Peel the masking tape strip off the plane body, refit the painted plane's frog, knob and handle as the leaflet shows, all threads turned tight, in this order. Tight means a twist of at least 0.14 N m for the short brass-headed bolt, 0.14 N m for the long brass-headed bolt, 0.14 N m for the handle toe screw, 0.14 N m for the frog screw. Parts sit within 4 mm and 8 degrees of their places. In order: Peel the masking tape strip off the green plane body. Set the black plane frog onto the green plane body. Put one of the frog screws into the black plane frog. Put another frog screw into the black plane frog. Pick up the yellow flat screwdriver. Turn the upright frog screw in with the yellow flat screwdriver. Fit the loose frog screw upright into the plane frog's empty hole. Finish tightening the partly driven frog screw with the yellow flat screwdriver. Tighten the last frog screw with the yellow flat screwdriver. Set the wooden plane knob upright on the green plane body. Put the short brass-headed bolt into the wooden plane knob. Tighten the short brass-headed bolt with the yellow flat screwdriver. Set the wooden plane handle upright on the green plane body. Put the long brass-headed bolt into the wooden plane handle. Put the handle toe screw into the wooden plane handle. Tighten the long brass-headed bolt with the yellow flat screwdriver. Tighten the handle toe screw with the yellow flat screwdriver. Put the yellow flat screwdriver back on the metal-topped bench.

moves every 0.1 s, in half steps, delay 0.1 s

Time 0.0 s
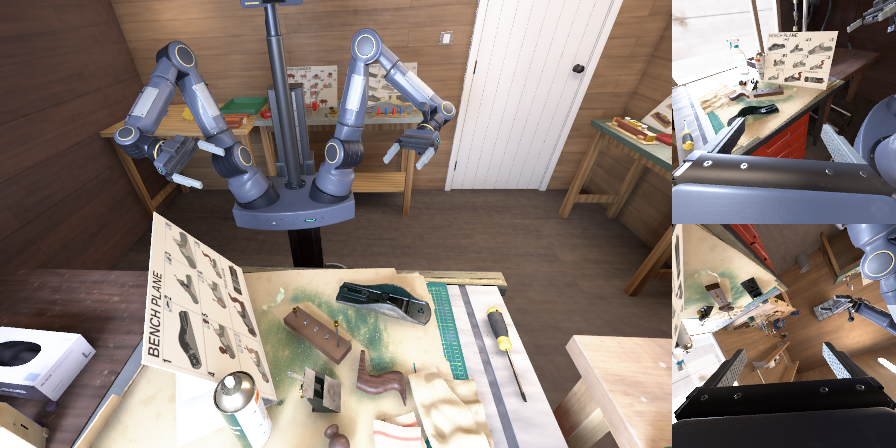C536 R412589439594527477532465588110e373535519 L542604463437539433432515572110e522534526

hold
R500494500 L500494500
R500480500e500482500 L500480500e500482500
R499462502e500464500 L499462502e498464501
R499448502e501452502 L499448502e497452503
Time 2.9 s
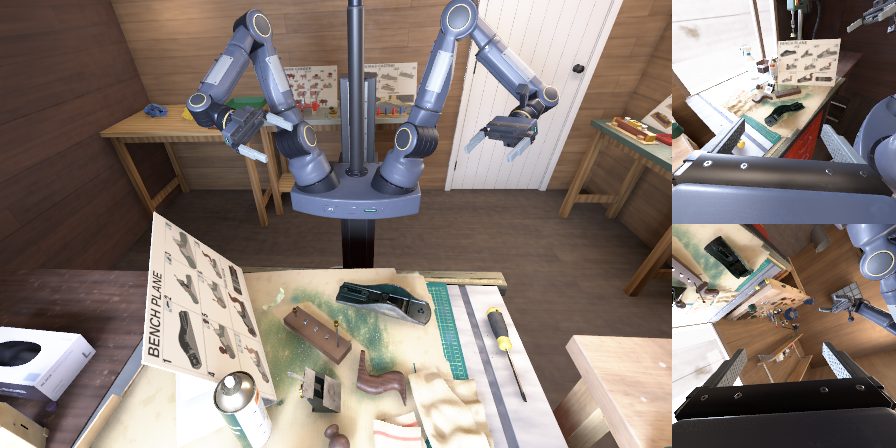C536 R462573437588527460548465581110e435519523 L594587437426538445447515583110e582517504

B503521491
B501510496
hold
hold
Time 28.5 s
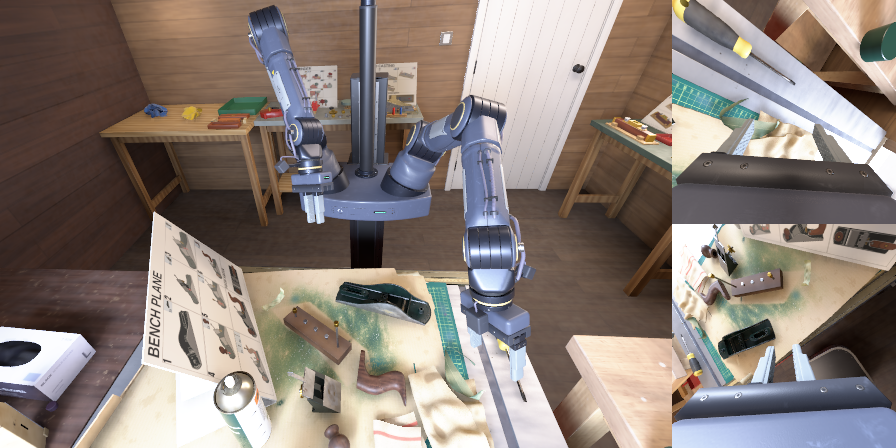C536 R480622418505590457424532557024e453516496 L567640330519595473541468415084e571558418

L487474539512416499500
L485478540513416500500
L481482541514416504500
L479482542512416507500
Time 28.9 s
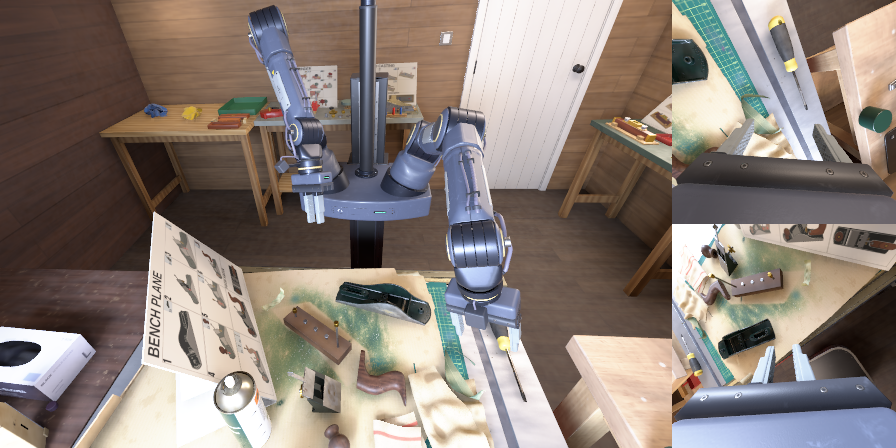C536 R480622418505590457424532557024e453516496 L564635338528596496583474451084e562564416

L478484540511418507500
L475484537509418508500
L472484533509416508500
L469484530507416510500
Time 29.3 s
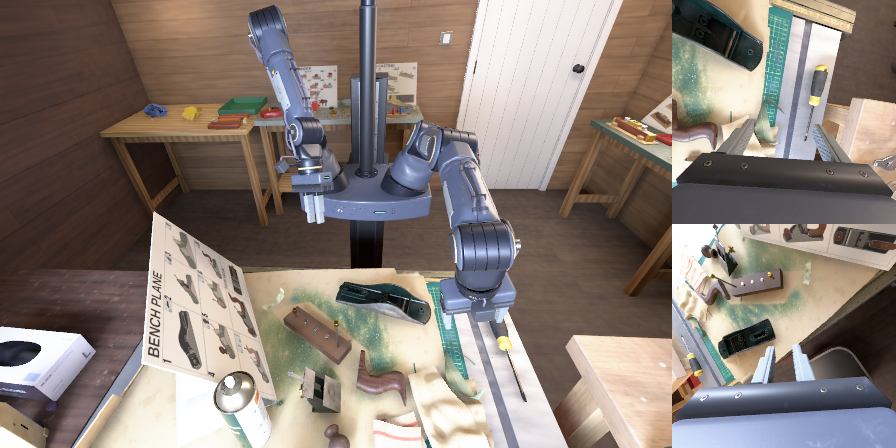C536 R480622418505590457424532557024e453516496 L559631345518597518598480506084e560574412

L463486523505416511500
L461484516501418512500
L457488504500418513500
L455488497500416513500
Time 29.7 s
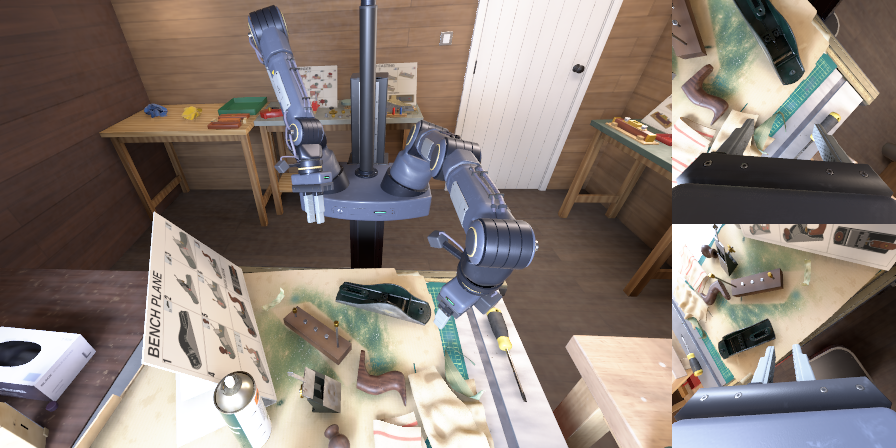C536 R480622418505590457424532557024e453516496 L551629349497597526579486560084e563576411

L456494484498416513500
L457494475495416512500
L459496468493414511500
L458496464492416509500
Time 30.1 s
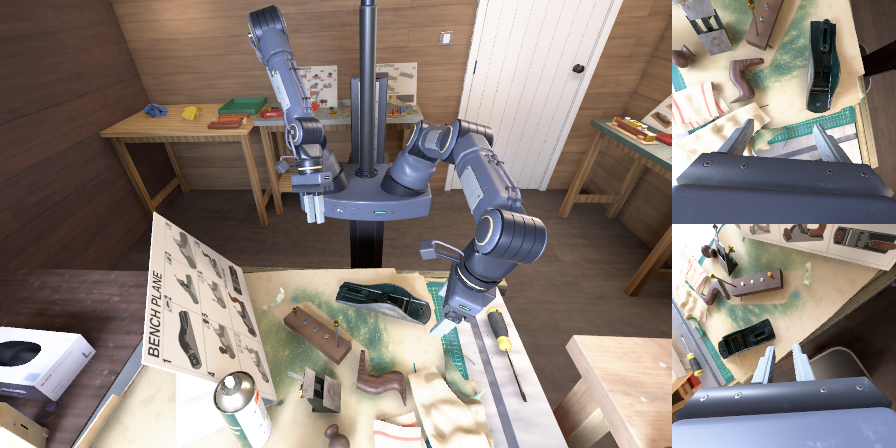C536 R480622418505590457424532557024e453516496 L542627345476596516533493594084e567568414

L456496459490416509500e505462517
L458496458490422507500e496470516
L474498474493448504500
L491498492
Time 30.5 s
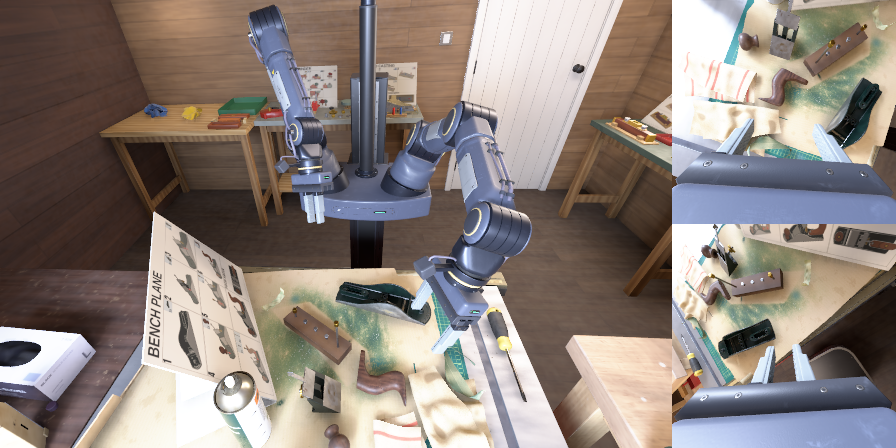C536 R480622418505590457424532557024e453516496 L534627337467594493475499597084e568560417

hold
hold
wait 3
L501500504
hold
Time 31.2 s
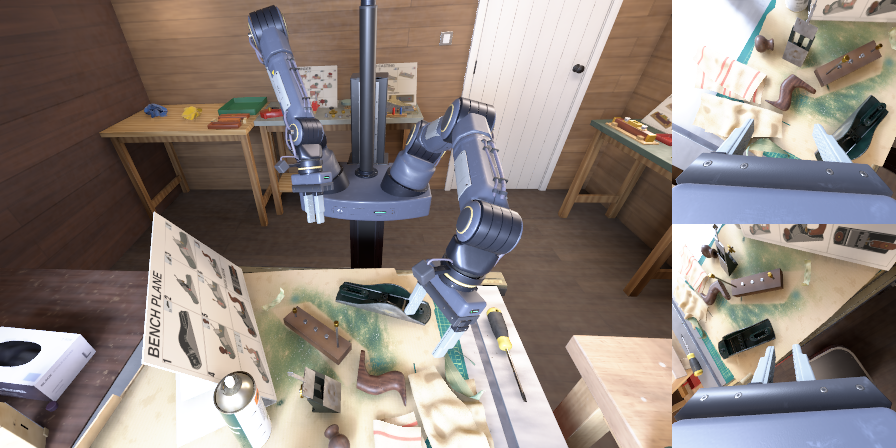C536 R480622418505590457424532557024e453516496 L533627335468594489467500594084e567559418

hold
hold
B501501496
B505503483
L501498502 B511506466
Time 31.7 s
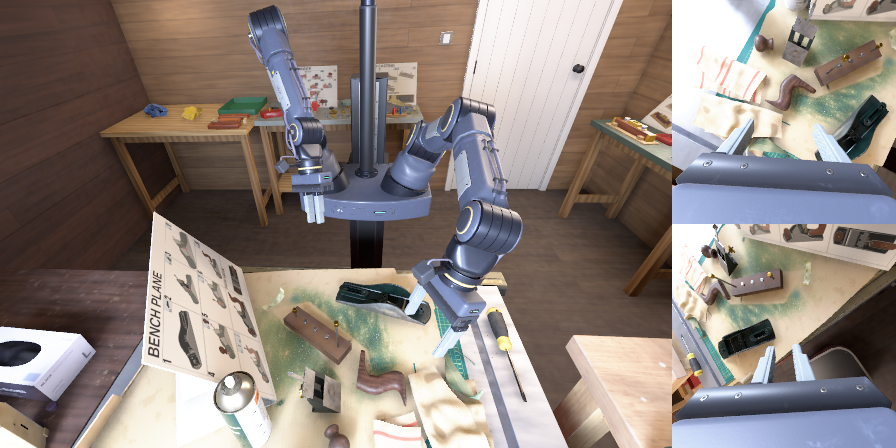C536 R479622418505590457425532558024e453516496 L532627335468594489468500595084e567559418

R500500500 B516509450
B519511439
B520512434
B520512433
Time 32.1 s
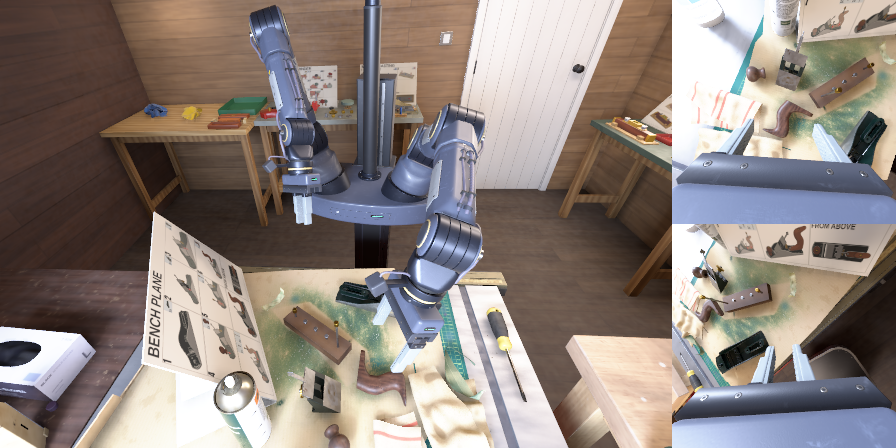C536 R470622418500590457433531567024e453516499 L512627329467594493480500598084e557559406

B518510442
B514508456
B508505473
hold
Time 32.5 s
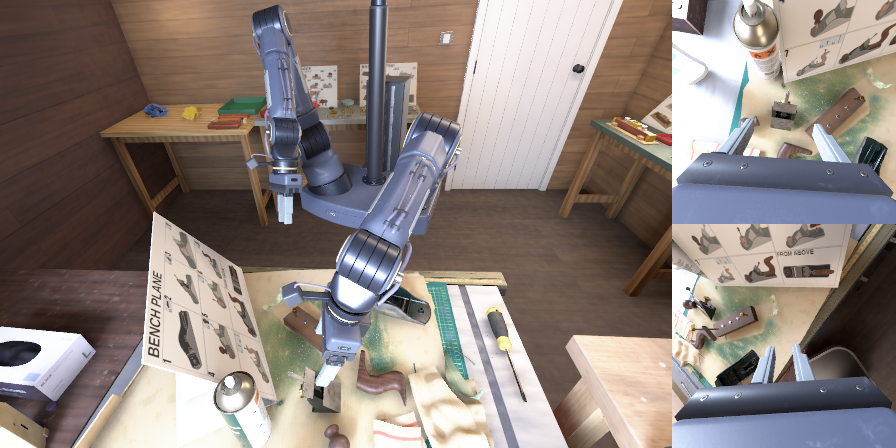C536 R458622420493590458445532577024e455516502 L484627325466594499496500600084e541559394

hold
hold
hold
hold
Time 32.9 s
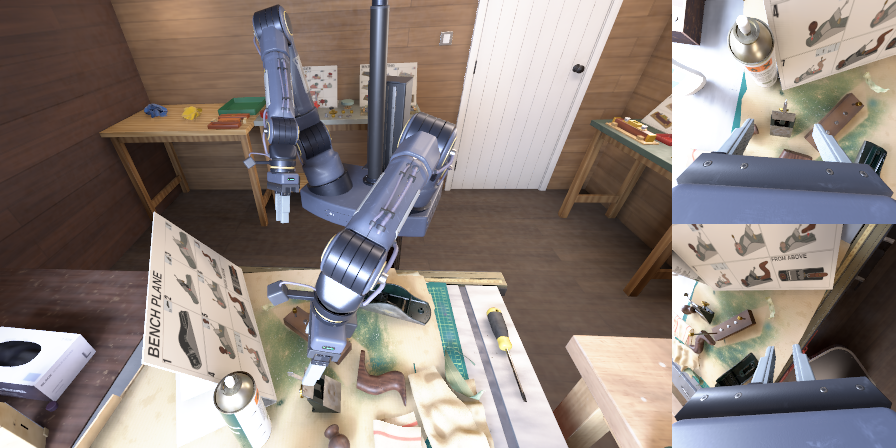C536 R456622421492590458446532578024e455516503 L481627325466594499498500600084e540558393

hold
hold
L501534504500504500500
L499572504500506500500
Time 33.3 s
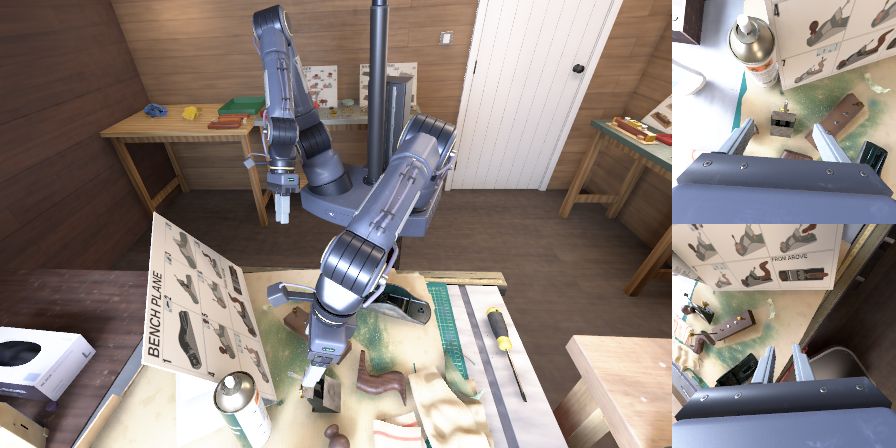C536 R456622420492590458446532578024e455516503 L481627325466594500498500600084e540559393

L499594504500508500500
L499590502498508501500
L501576502
L501562504
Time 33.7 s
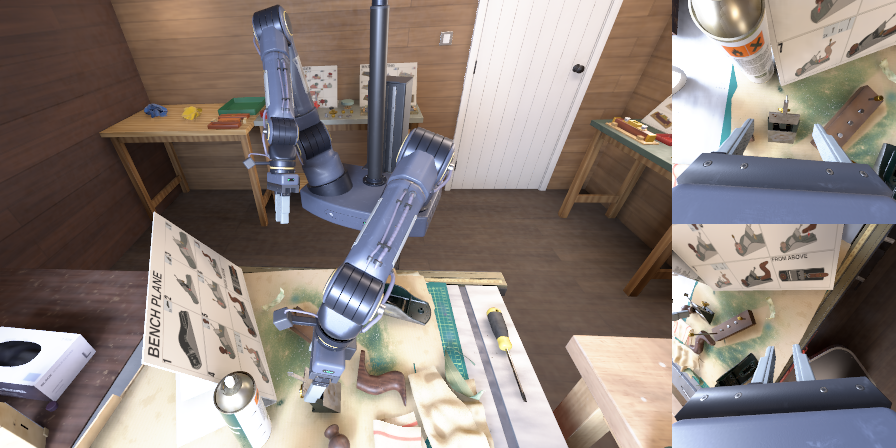C536 R456622420492590458446532578024e455516503 L481644325466594501503500600084e539565390

L501548504
L501540502
L501522502
hold
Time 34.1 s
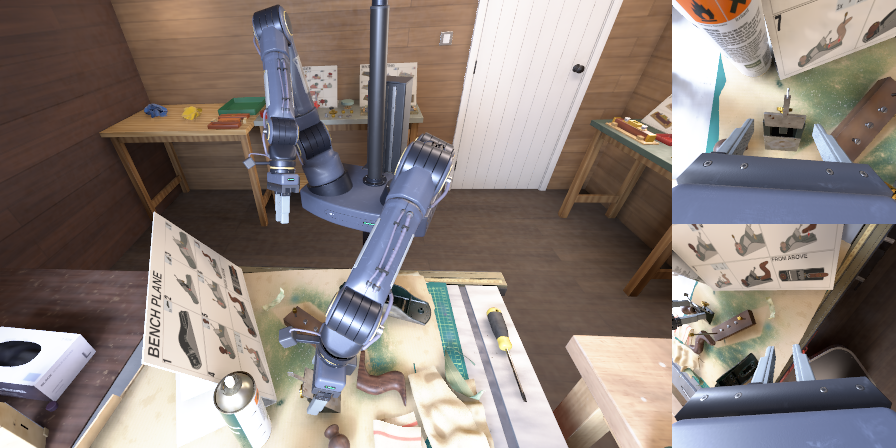C536 R456622420492590458446532578024e455516503 L481655326466594501504500600084e538571388

hold
L501496502
hold
hold
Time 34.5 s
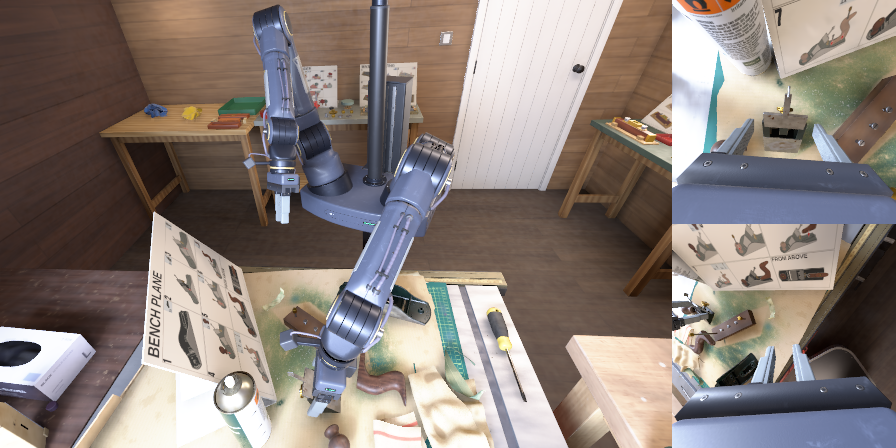C536 R456622420492590458446532578024e455516503 L481656326466594501504500600084e538571388

hold
L498498501
hold
hold
hold
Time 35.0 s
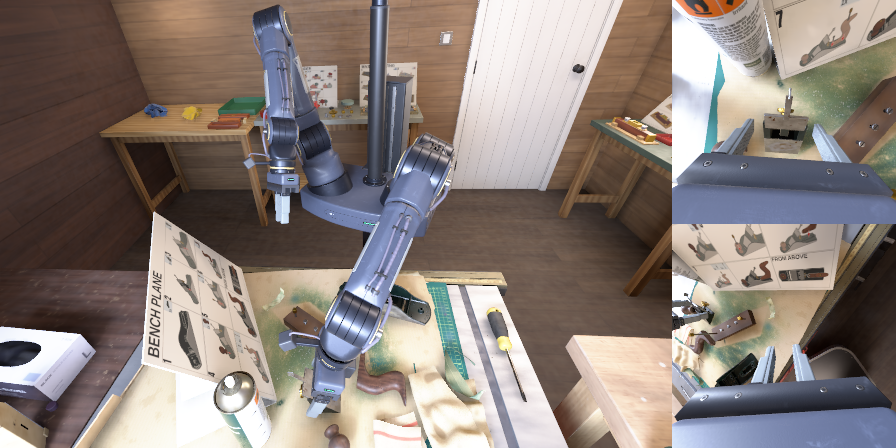C536 R456622420492590458446532578024e455516503 L481656325466594501504500600084e538571388

L503498503500500500460
L502498501500500500460
L501498502500500500460
hold
hold
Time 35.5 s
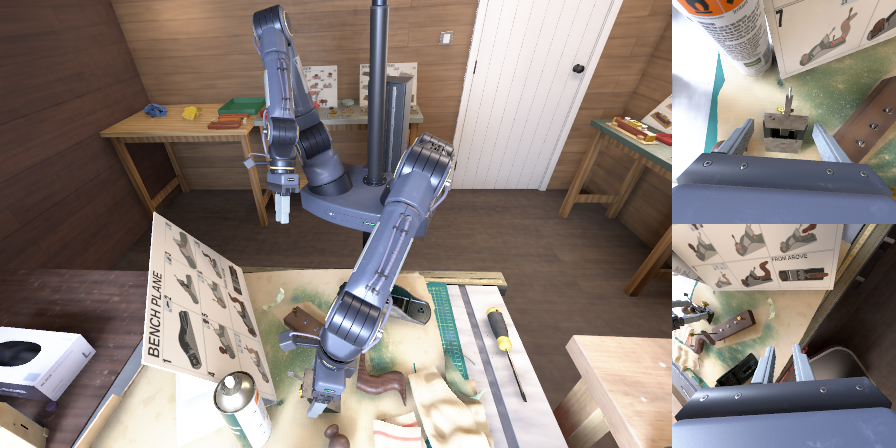C536 R456622420492590458446532578024e455516503 L481656325466594501504500600077e538572388

L501498502500500500460
L501498502500500500460
L501498502500500500490
L501498502500500500490
L501498502500500500490
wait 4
L502478501
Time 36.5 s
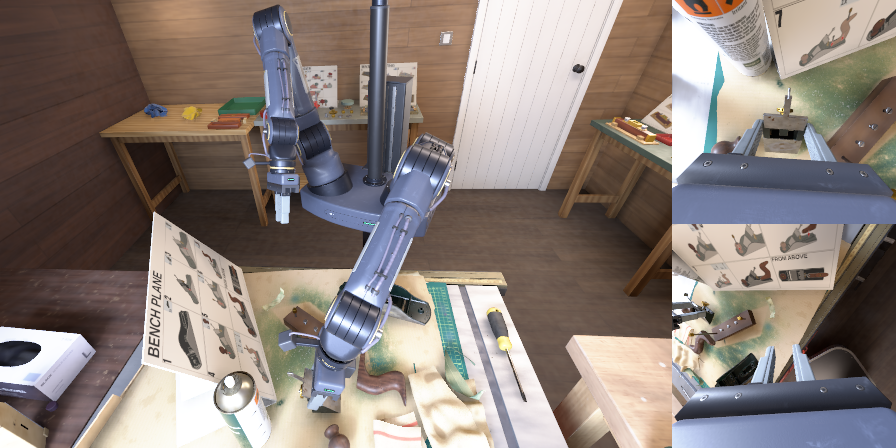C536 R456622420492590458446532578024e455516503 L481656325466594501504500600059e538572388

L502456501
L501428502
L502414506
L508396512498504501500
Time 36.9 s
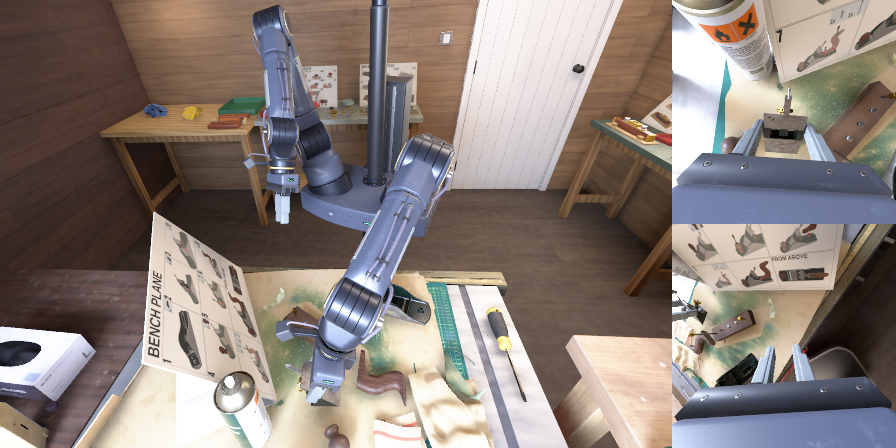C536 R456622420492590458446532578024e455516503 L481646325466594501504500600059e538568389

L518390524500508500500
L536404552500510500500
L554428578500514500500
L568462597500516500500
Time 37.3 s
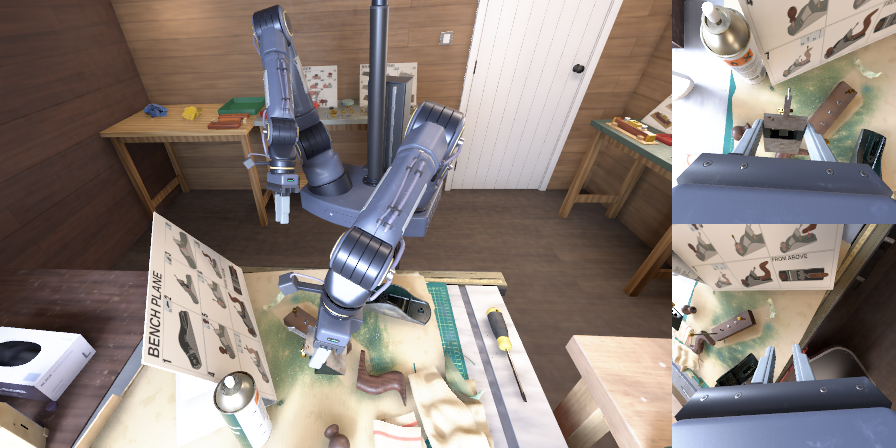C536 R456622420492590458446532578024e455516503 L486627333466594503509500600059e543554395

L574482603500518500500
L575496605502518499500
L574498603502516499500e573448549
L575498605502516499500
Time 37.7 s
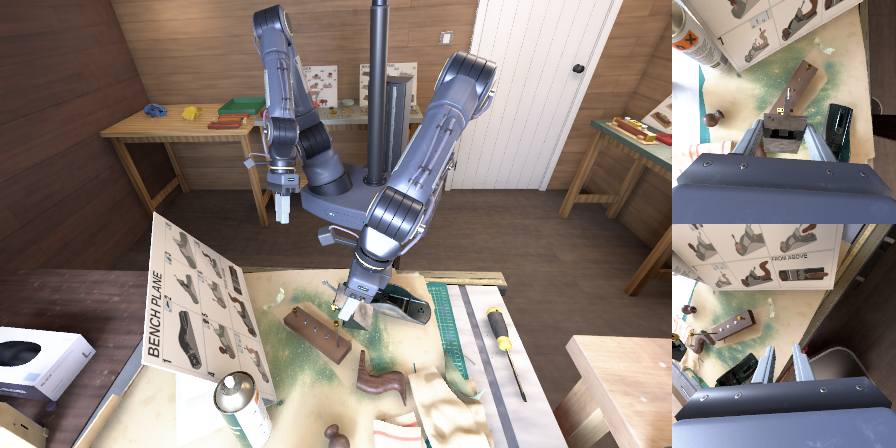C536 R456622420492590458446532578024e455516503 L500624354466594507521501598058e558536407

L575498605500516500500
L572506604500516500500
L571520600502514499500
L557548579502510499500
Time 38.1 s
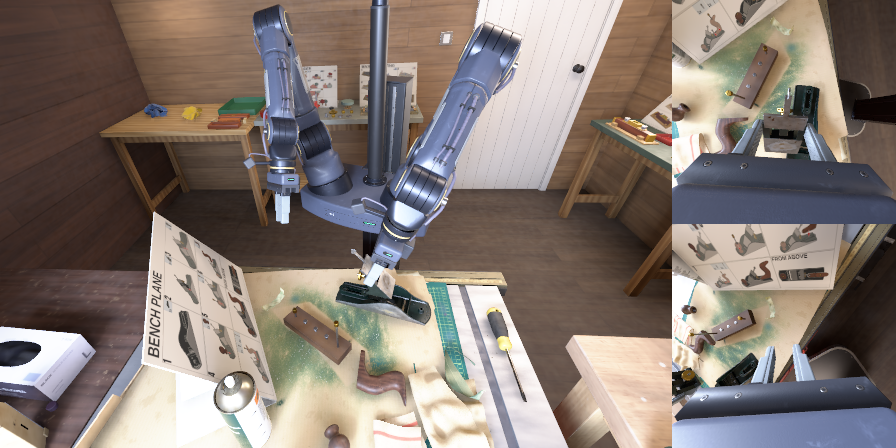C536 R456622420492590458446532578024e455516503 L515625375467594510532501595058e572527420

L539574553
L518580526
L507568510
L503540503
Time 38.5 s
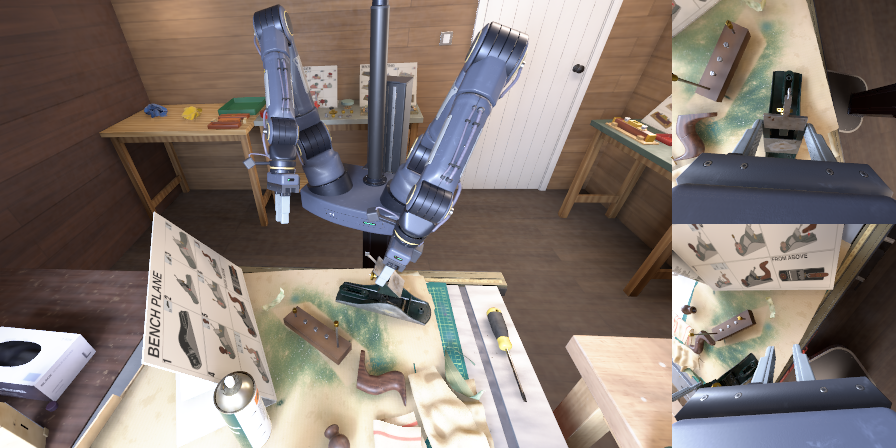C536 R456622420492590458446532578024e455516503 L521640384468594512535500594059e575527420

hold
L501498502
hold
hold
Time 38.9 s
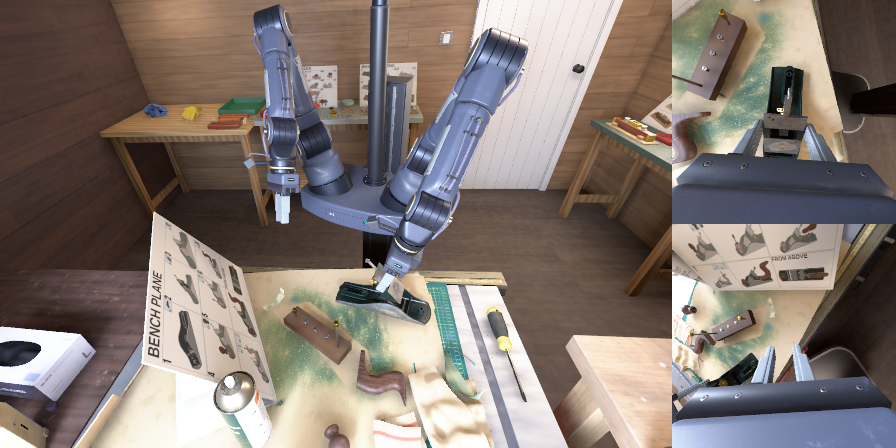C536 R456622420492590458446532578024e455516503 L521643385468594512535500594059e574529417

L501506502
L501516504
L503522503
L503522503
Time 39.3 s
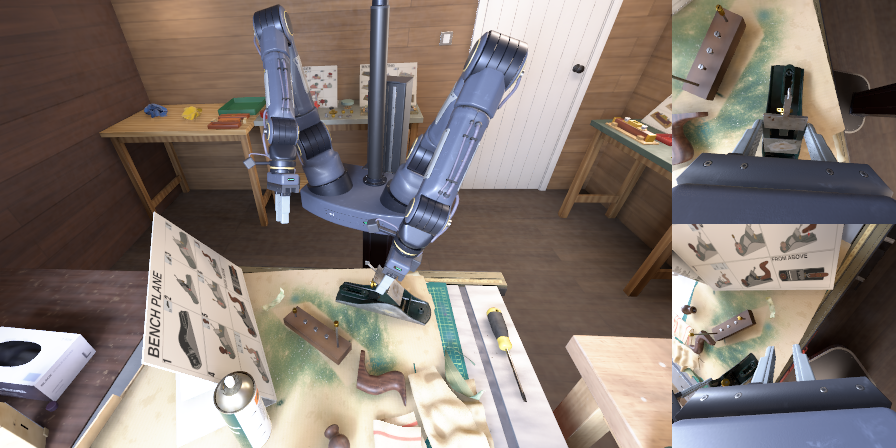C536 R456622420492590458446532578024e455516503 L521646385468594512535500594059e573530415

L501524504
L501522502
L501512502
hold
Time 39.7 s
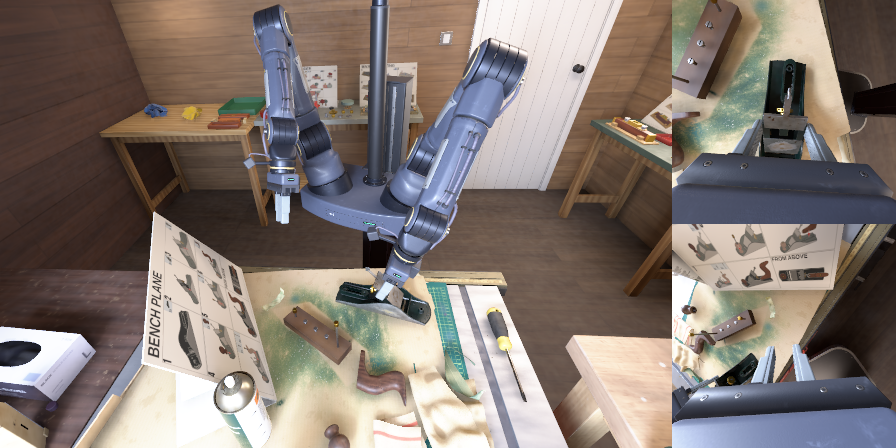C536 R456622420492590458446532578024e455516503 L522651385468594512535500594059e572532412

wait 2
L500498500
L500500500
L501502502
L501502502
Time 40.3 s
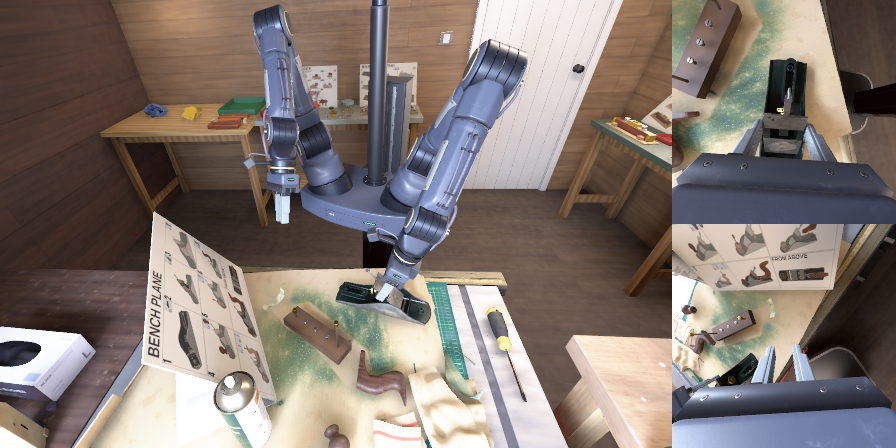C536 R456622420492590458446532578024e455516503 L521652385468594512535500594059e572533411

L501502502
L501502502
hold
L501496502
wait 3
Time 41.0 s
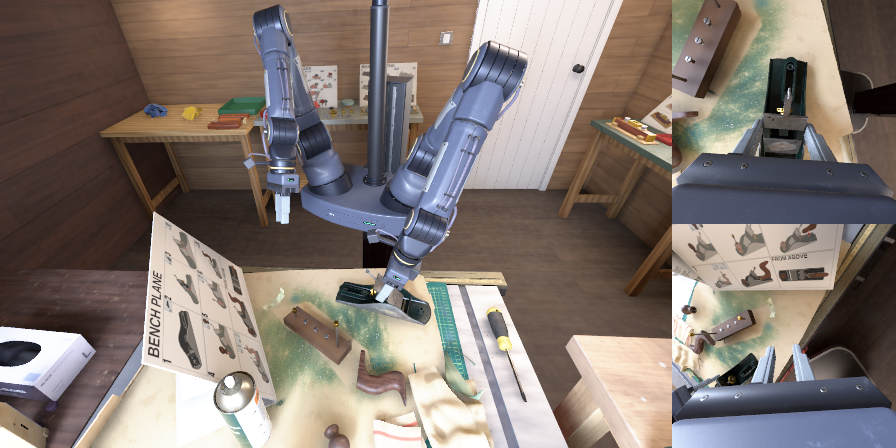C536 R456622420492590458446532578024e455516503 L522652385468594512535500594059e572533411

hold
hold
L499496502
hold
hold
hold
L501498502500500500517
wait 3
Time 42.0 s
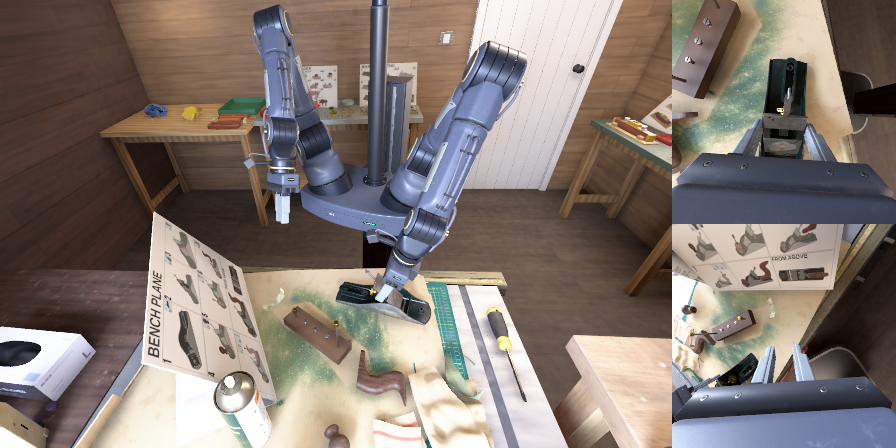C536 R456622420492590458446532578024e455516503 L521652385468594512535500594059e571533410

hold
hold
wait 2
L504458501
L508414498501492502460
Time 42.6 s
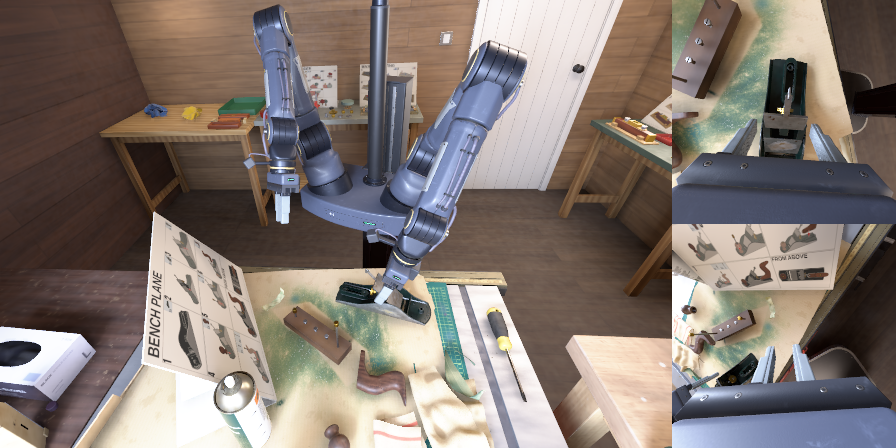C536 R456622420492590458446532578024e455516503 L521652385468594512535500594076e571533411

L500384492500472508460
L483382486503450516460
L448412478504436522500
L416452471502432522460
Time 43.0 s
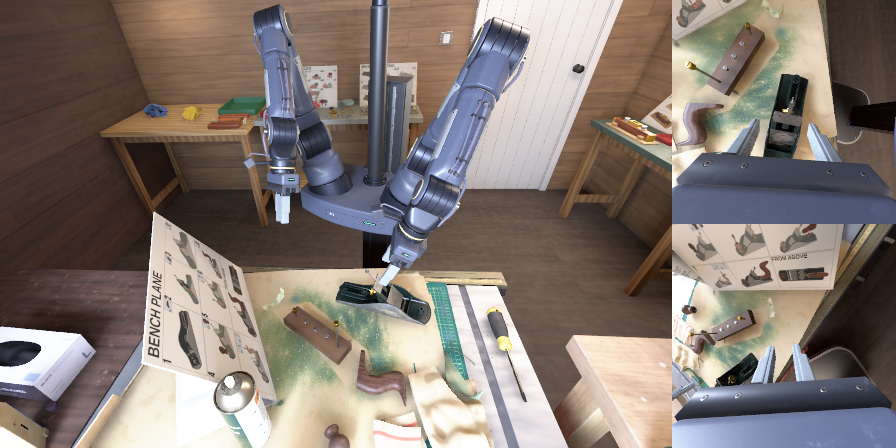C536 R456622420492590458446532578024e455516503 L521632383461592506517501599061e577524426

L396488466499430523473
L392506467494430523500
L394514467492430521500
L394518467489430520500
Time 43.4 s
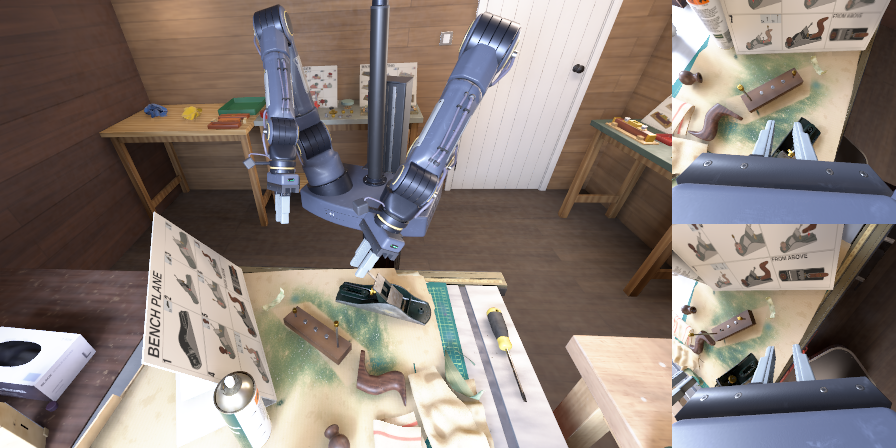C536 R456622420492590458446531578024e455516502 L502627375449585483468500595020e571523426

L392526465487432519500
L392540465486438517500
L417566474489458512500
L450590486493478504500
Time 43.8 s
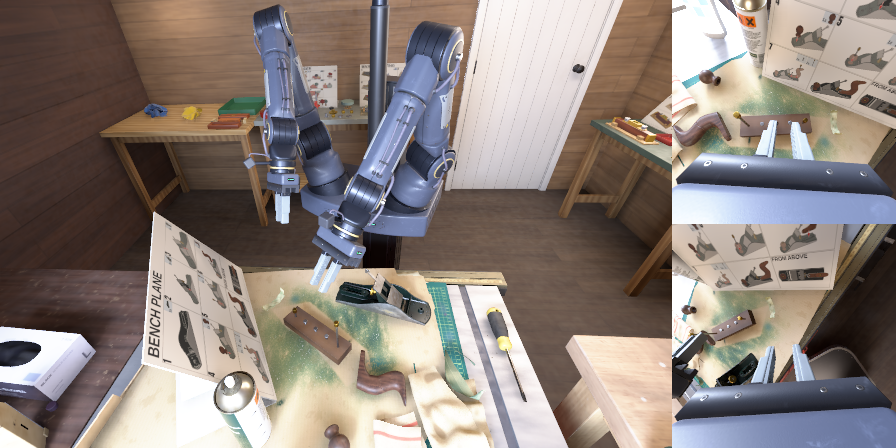C536 R456622420492590458446532578024e455516503 L480632368454576454428500570020e542526426

L479594492
L493582498498498501500
L501548502
hold
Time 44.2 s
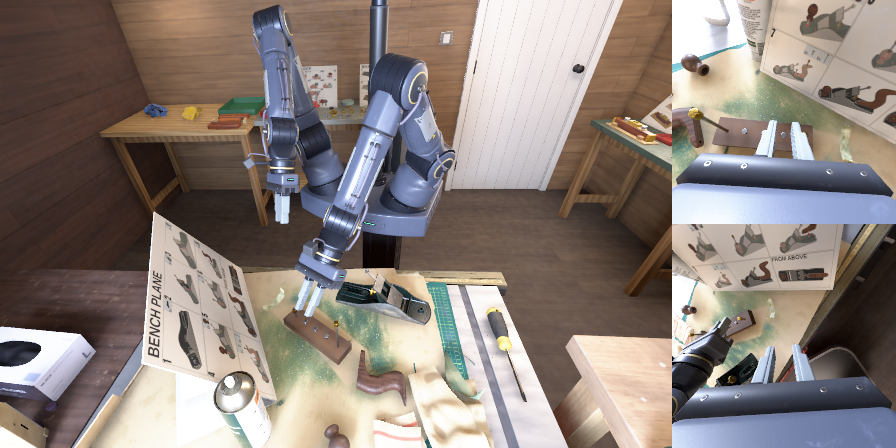C536 R456622420492590458446532578024e455516503 L473650365458574447422500562020e529538416

hold
hold
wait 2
L502500499
L504500499
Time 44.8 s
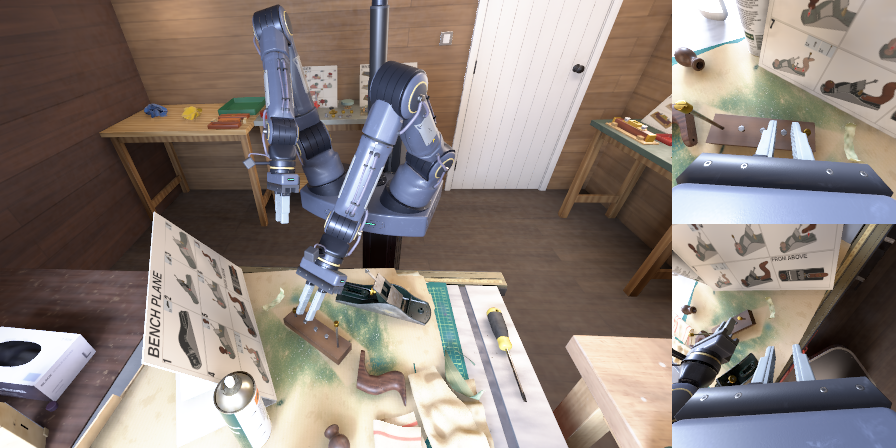C536 R456622420492590458446532578024e455516503 L473652365458573447422500562020e529539414

hold
hold
hold
L501508502
L499516502
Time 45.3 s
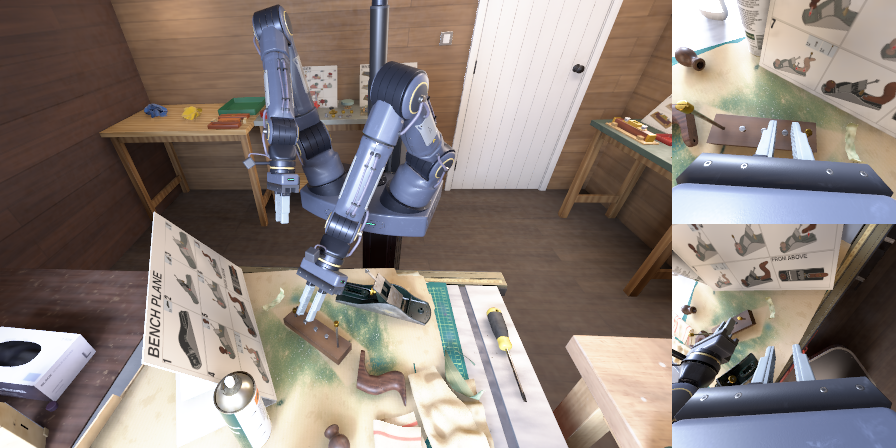C536 R456622420492590458446532578024e455516503 L473652365458573447422500562020e529540414

L497522503
L497520503500502500500
L499514504
hold
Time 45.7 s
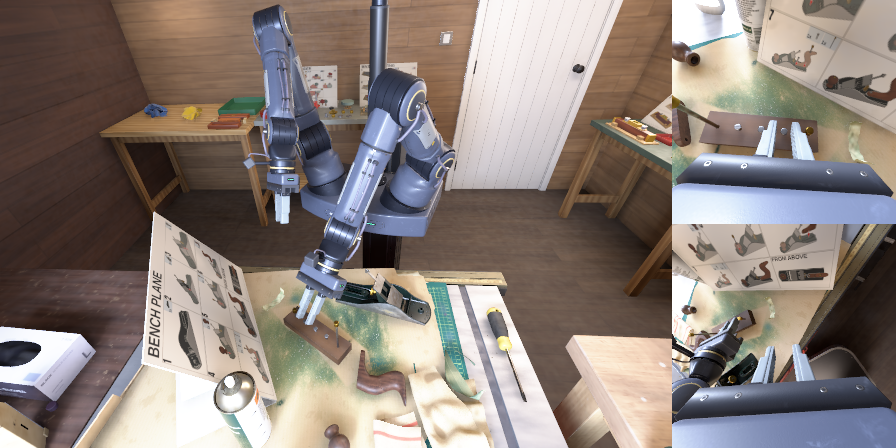C536 R456622420492590458446532578024e455516503 L472657365457573447422500563020e527543411

hold
L502498501
hold
L502500501
L502502501
hold
